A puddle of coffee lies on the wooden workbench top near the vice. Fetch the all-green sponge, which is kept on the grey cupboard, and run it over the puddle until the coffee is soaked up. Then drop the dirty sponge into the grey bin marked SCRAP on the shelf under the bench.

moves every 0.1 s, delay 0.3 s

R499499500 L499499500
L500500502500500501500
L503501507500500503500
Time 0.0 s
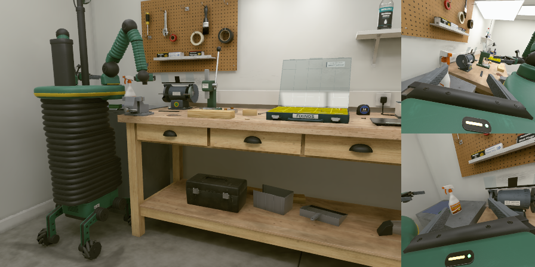C510 R401496792485507599599498515110e391417735 L300492854600507501500505400110e240413832

L507502517501501507500
L511504527502501512500
L515507535502501515500
L517508540502500518500
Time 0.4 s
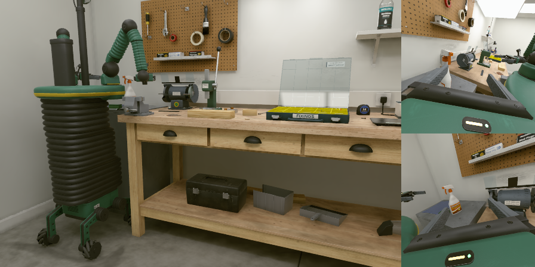C510 R401497792485507599599498515110e391417735 L301493856599510500500505400110e240412831

L516510539503500519500
L512513533503500519500
R499498499 L508516525503500519500
L504519517503500520500
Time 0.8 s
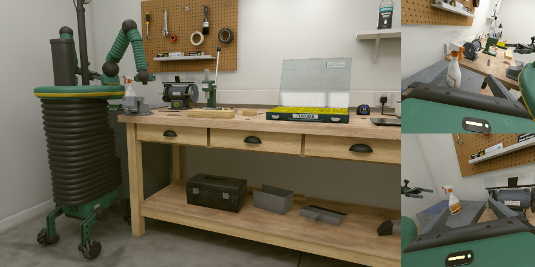C510 R401497792485507599599498515110e391417735 L308496871594533499496507400110e248409829

L501522509504500520500
L498524503504501520500
L496525499503501519500
L495526499502501519500
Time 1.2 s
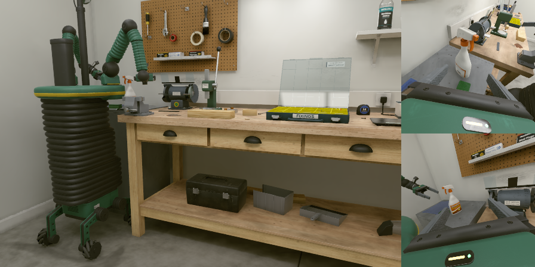C510 R401496792485507599599498515110e391417735 L311504881582558499492509401110e254408828

L495526499502501520500
L495525499503501520500
L496523499503501518500
R499499499 L496520498503500516500
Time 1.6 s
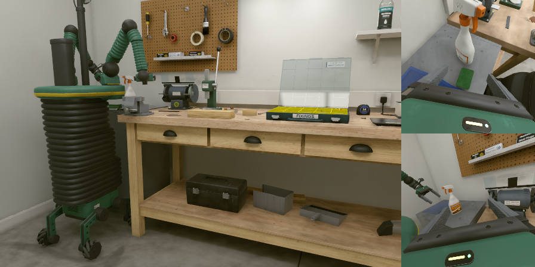C510 R401496792485507599599498515110e391417735 L310515881562578500487510401110e258407826

L496515499502500513500
L497509499501500509500
L498504500501501505500
L498501500
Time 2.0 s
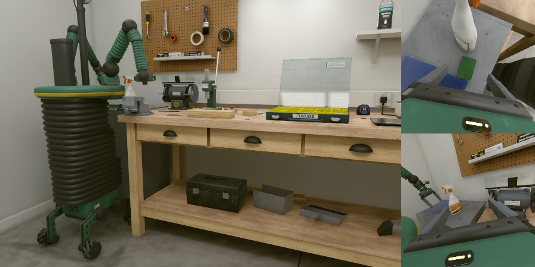C510 R401497792485507599599498515110e391417735 L309525881541591502484510402110e264408826

hold
hold
hold
hold
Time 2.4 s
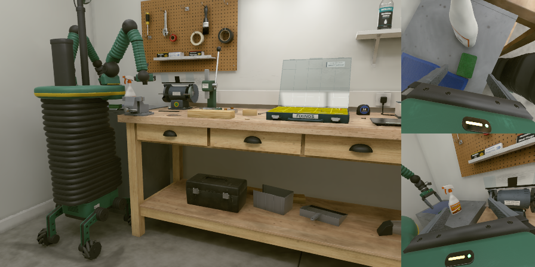C510 R401497792485507599599498515110e391417735 L308527881535594503482510402110e266408827

hold
L497498499
hold
hold
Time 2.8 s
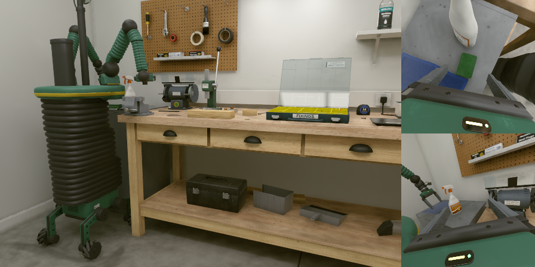C510 R401497792485507599599498515110e391417735 L308527881535594503482510402110e266408827

hold
L500503499500500500497
L502509500500501500487
L505518501500502500500
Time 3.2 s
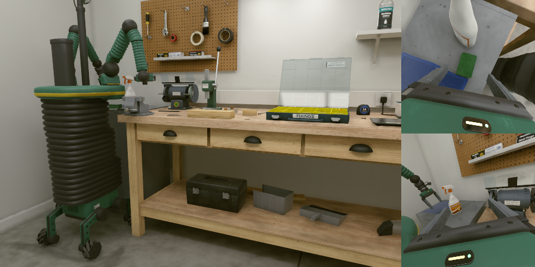C510 R401497792485507599599498515110e391417735 L308527881535594503482510402110e266408826

L507527502500503500488
L509533502500503500500
L510534503500503499500
L509530502501502499500
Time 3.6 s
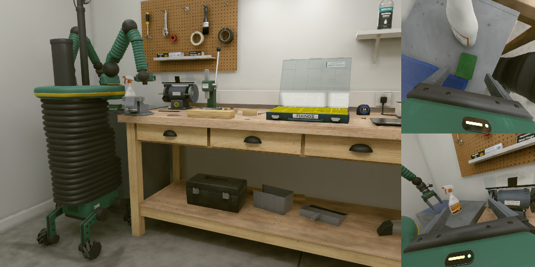C510 R401497792485507599599498515110e391417735 L310533881535594502480509402090e267410830

L508525500
L505517499
L503510499500500500500
L501504499
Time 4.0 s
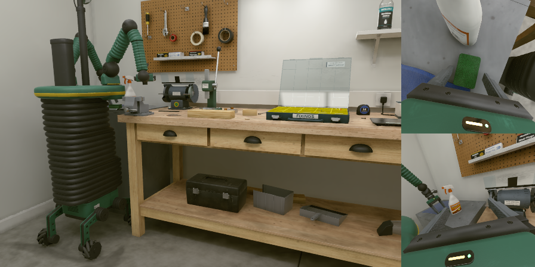C510 R401497792485507599599498515110e391417735 L314547882535594501477510403085e270417842

hold
hold
L499499500500500500461
hold
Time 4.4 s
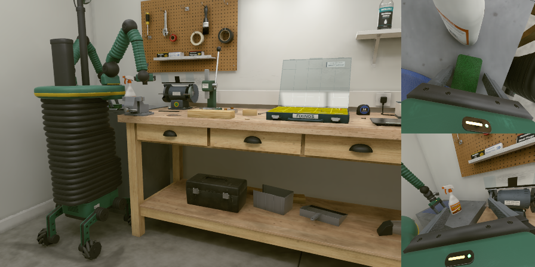C510 R401497792485507599599498515110e391417735 L316552882535594501477509403085e271421847

hold
hold
hold
hold
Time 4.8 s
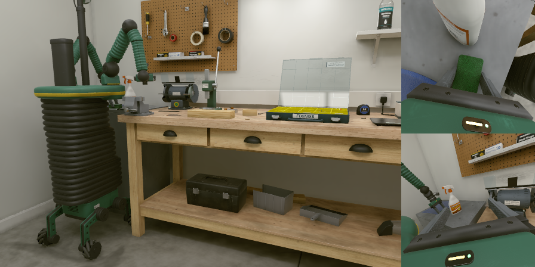C510 R401497792485507599599498515110e391417734 L316552882535594501477509403058e271421847

L498498499
L496494499
L494488499
L491477499
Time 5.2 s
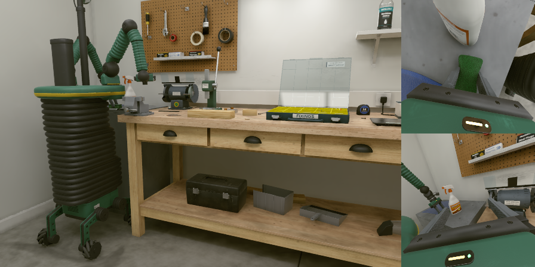C510 R401497792485507599599498515110e391417735 L316552882535594501477509403048e271421847

L487467499
L486464500500497500500
L487467501500494499500
L491474501500490499500
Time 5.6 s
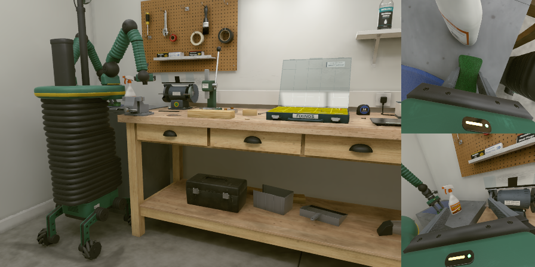C510 R401497792485507599599498515110e391417734 L313545882535594501477510403047e270418843

L493480502500486500500
L494483503500483500500
L494483503500482499500
L494483502500482499500
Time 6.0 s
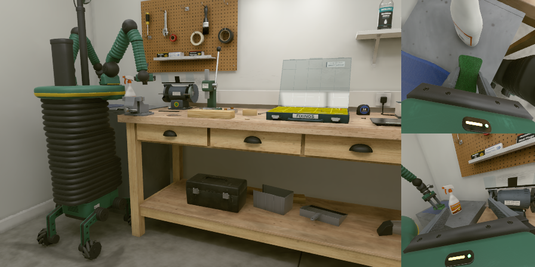C510 R401497792485507599599498515110e391417735 L309533882536593505488510401047e267410832

L494484502500482499500
L494484503500482499500
L494483503500482500500
L493483503500482500500
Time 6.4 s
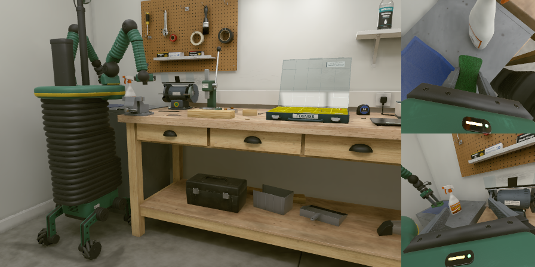C510 R401497792485507599599498515110e391417735 L307526884534593514514510402047e267407823

L493483503500482499500
L493483502501482499500
L493484502501482500500
L494485502500483500500
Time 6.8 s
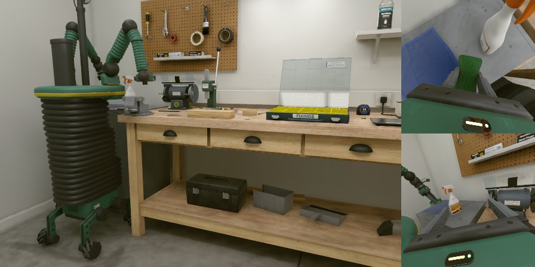C510 R401497792485507599599498515110e391417735 L305519885529593523540510409047e266404815

L495487502500486499500
L495491502500490499500
L497494501500494500500
L498497501500497500500
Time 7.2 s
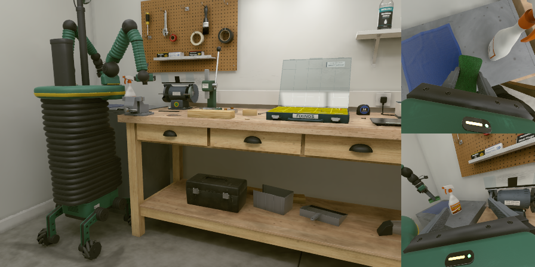C510 R401497792485507599599498515110e391417735 L303513886523592530561510422047e265402808

L498498500
hold
hold
hold
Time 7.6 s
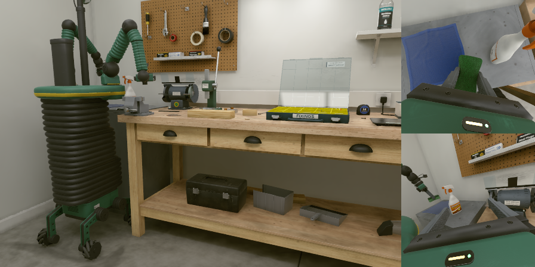C510 R401497792485507599599498515110e391417735 L302511887521592532568510427047e264402806

B497500500
B488502500
B476504500
B464506500
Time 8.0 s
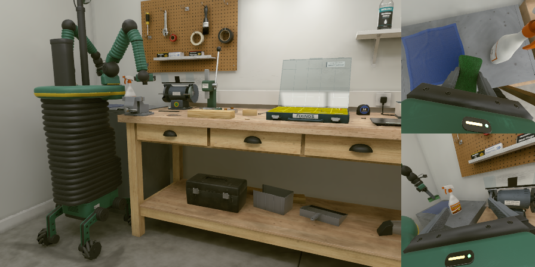C510 R401497792485507599599498515110e391417735 L302511886521592532568510427047e264402806

B453508500
L496497496 B446509500
B441509499
B439509499
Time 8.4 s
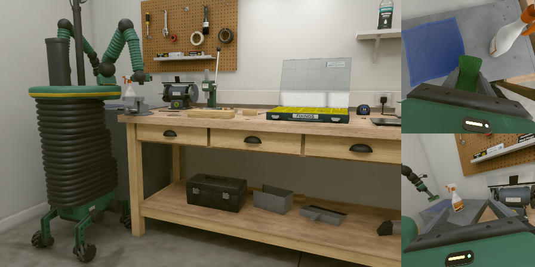C510 R395497782485507599599498515110e386417726 L296511876521592532568510427047e258402797

B441509500
B445509500
B452508500
B461506500
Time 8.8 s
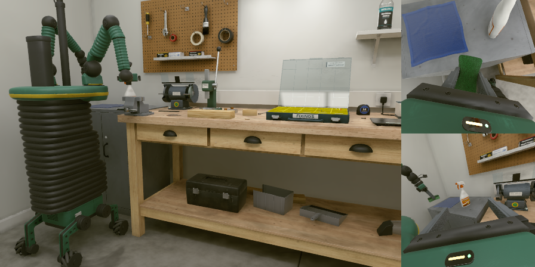C510 R380496758485507599599498515110e372417704 L281511853521592532567510427047e245402775

B472504500
B485503500
B496500499
B500496499
